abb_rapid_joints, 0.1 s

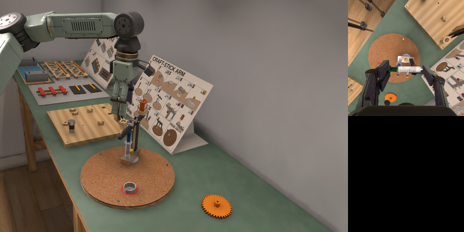R joints -47 113 70 108 61 100 -4, 633 -96 196, 0 0 -100, 90 44 0, 79. Torso joints 608. Base. Camera 82 -665 560, 74 51 -44, 61 -78 13
MoveAbsJ [-47.3,113.5,69.8,108.4,61.2,100.2,-4.0], vmax, fine, tool0;
g_MoveTo 78.6;
Set_torso [607.9];
Set_base [0.0,0.0,0.0];

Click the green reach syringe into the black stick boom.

MoveAbsJ [-42.5,113.9,70.6,107.7,61.1,99.7,-3.5], vmax, fine, tool0;
g_MoveTo 68.7;
Set_base [-0.1,0.0,0.0];
